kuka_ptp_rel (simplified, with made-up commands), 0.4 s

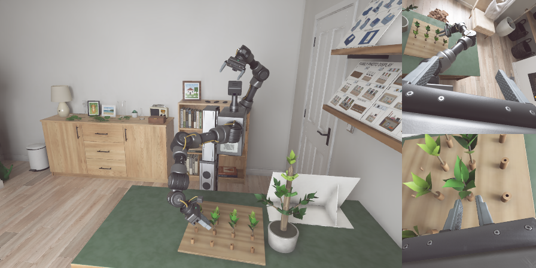R joints 83 133 -121 71 -34 59 -149, 23 -751 863, 70 19 -69, 26 -96 0, 26. L joints 154 -6 -38 77 -59 43 159, 29 -175 1533, -32 -74 -59, -93 13 35, 110. Torso joints 693. Base. Camera 211 -1751 1627, -21 93 -29, 97 23 1

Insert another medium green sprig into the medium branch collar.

R: PTP_REL {A1 1.95, A2 -0.23, A3 0.00, A4 2.86, A5 0.34, A6 -3.88, A7 1.66}
L: PTP_REL {A1 0.00, A2 0.04, A3 0.07, A4 0.09, A5 -0.01, A6 -0.04, A7 0.07}
